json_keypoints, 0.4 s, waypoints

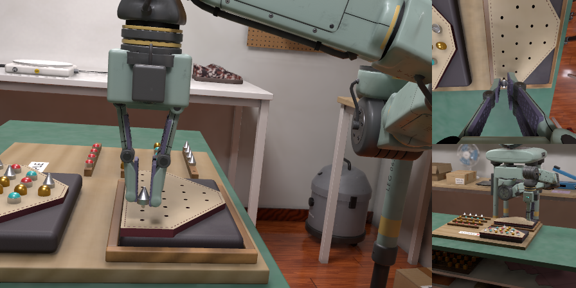R 661 274 93, 0 0 -100, -100 4 0, 13. Camera 671 789 258, -16 -96 -21, -99 15 9
{"arm": {"points": [661.6, 273.9, 213.1, 677.5, 273.6, 93.0, 644.6, 274.8, 93.2]}}

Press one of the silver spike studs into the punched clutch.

{"arm": {"points": [660.9, 274.1, 190.2, 670.8, 273.6, 70.2, 650.9, 274.5, 70.2]}}
